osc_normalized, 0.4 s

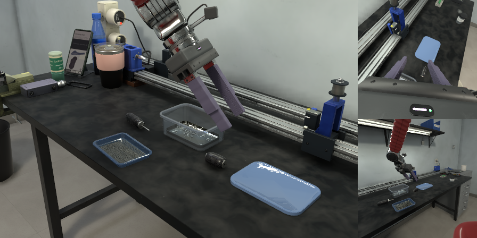R 364 -536 102, -28 -57 -77, -90 45 -1, 74. Camera -323 -431 416, 91 0 -42, 1 -100 1

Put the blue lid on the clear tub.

[-0.408, -0.307, -0.187, -0.003, 0.009, -0.340, -1.00]
